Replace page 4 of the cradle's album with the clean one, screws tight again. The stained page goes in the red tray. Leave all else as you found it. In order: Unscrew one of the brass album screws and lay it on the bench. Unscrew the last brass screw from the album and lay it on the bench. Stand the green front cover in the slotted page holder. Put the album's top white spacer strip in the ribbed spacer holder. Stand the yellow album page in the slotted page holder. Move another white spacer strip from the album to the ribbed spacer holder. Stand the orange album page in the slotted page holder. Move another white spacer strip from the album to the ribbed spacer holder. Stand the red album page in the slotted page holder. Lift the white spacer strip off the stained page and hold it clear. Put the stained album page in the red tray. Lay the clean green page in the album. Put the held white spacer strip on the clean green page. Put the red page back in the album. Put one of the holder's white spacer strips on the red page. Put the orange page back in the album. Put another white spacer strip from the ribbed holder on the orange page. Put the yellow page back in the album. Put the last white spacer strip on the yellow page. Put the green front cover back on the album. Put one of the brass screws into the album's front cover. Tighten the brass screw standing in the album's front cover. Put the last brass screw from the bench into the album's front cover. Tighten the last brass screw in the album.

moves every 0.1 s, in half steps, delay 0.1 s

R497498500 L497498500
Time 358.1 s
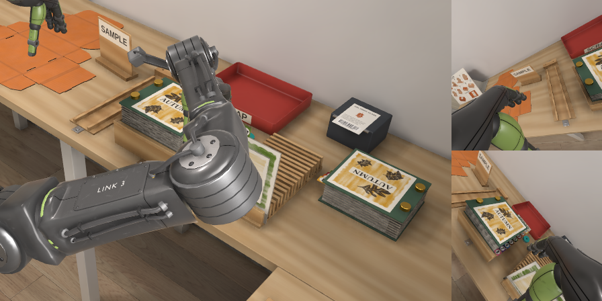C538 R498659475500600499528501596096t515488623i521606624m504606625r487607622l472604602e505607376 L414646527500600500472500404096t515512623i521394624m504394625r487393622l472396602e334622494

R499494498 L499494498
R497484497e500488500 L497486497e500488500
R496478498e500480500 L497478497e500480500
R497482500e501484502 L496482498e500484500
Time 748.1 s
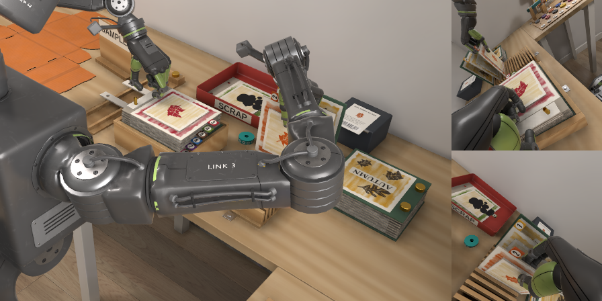C538 R547671502499600498559502581002t515538624i524554625m506554625r490540559l478540553e541629406 L466683539497600497418500558019t517476607i517430608m507456574r490460565l478461559e375629552

R497472500 L477454514506490495500
R497460500500502503500i498490496r500501499l500501498 L464462525505478496500
R497448503498504504500 L453474534503468497500
R495432504498508510500 L449488542502456499500
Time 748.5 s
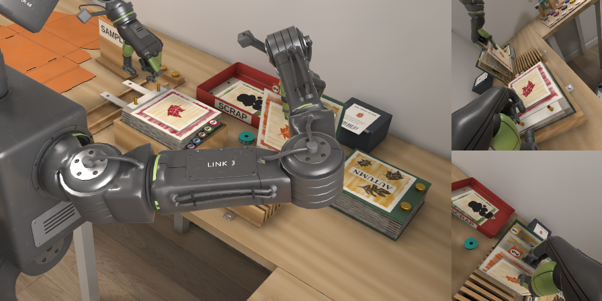C538 R547663502497600498560504580002t515538625i524554626m506554625r490541557l478542551e541626408 L460676544500600500411500545019t517476607i517430608m507456574r490460565l478461559e364624550

R492422506497514518500r499501499 L450502547500446500500e437486484
R485420510497524528500 L455512546500442500500e443484482
R472426513494530536500 L461516543500440500500
R459438516493536542500 L467522538500438500500
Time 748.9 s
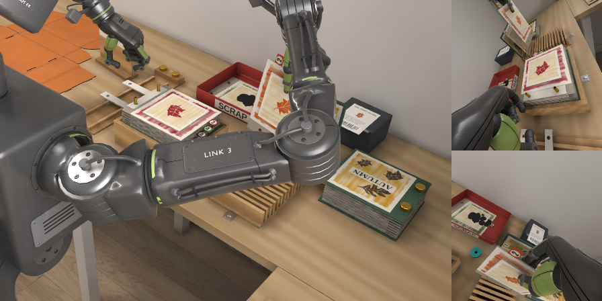C538 R543648505477597497570519569001t515537625i524553626m506554625r490542556l478542550e539620415 L450678554500600500400500505019t517476607i517430608m507456574r490460565l478461559e352621547

R449452520493538545500e484468547 L472526532500438500500
R441464520493540548500 L478530524500438500500
R439470520493540548500 L486532517500438500500
R436480520491540549500 L490536513500438500500e514510507
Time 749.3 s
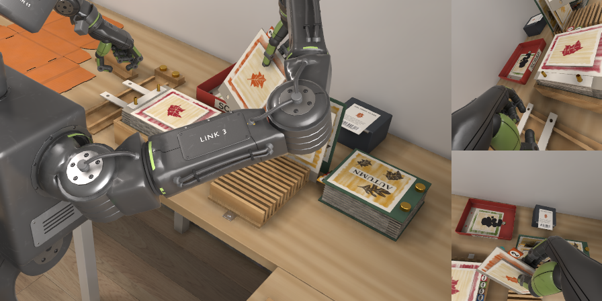C538 R528638510442581505575551542002t515537625i524553626m506554625r489542556l478542550e536615424 L445686560500600500411500455019t517476607i517430608m507456574r490460565l478461559e348619545

R436490520491540549500 L492538512500438500500e520518512
R435506515491542549500 L493540511500442500500
R433522514493540548500 L495540509500450500500
R434538511493540548500 L495540504500464500500
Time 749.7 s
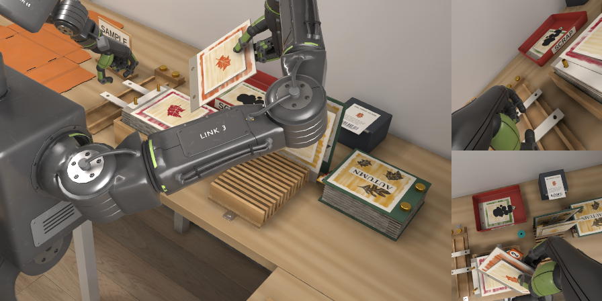C538 R515639514423561519564575520002t515537625i524553626m506554625r489542556l478542550e537618426 L444694562500600500432500426019t517476607i517430608m507456574r490460565l478461559e353623548

R435550510493540548500e515536477 L497536503500476500500
R438556507494538546500 L498528501500486500500
R444558505493536542500t503516494r500501500 L497520500
R456560503494530534500 L499510498
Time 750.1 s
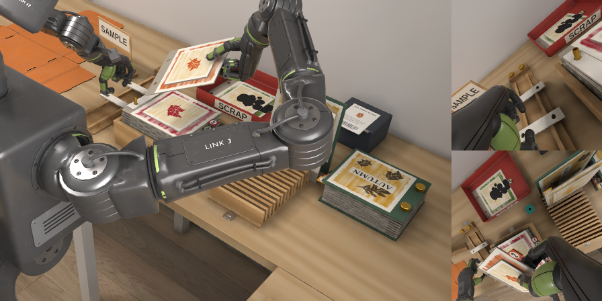C538 R501650517415535540538592501002t515537625i524553626m506554625r489542556l478542550e540626422 L444700563500600500442500419019t517476607i517430608m507456574r490460565l478461559e356626549

R467562501495524528500
R479562500498518523500
R485560497498516520500
R487556497497514515500
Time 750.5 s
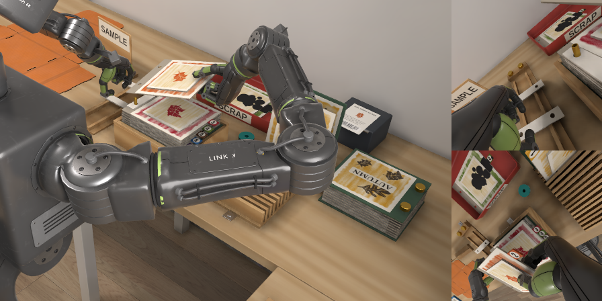C538 R496663518417521552520598494002t515537624i524553626m506554625r490543556l478542550e542634418 L444701563500600500441500419019t517476607i517430608m507456574r490460565l478461559e356626549

R487550497497510513500
R490536498499508508500
R495522497499506506500
R496510498
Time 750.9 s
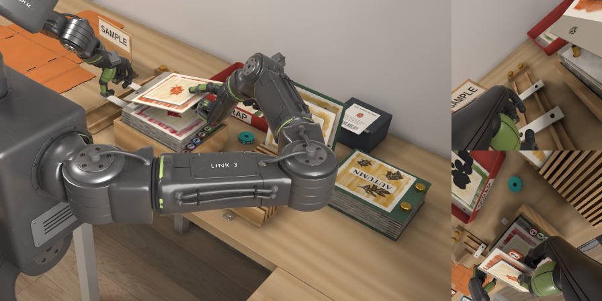C538 R494671518420515558512599491002t515537624i524553626m506554625r490543556l478542550e542639416 L444701563500600500441500419019t517476607i517430608m507456574r490460565l478461559e356626549

R499502498
hold
hold
R499500498501500502500 L499506498
R499504498500500503500 L499514498
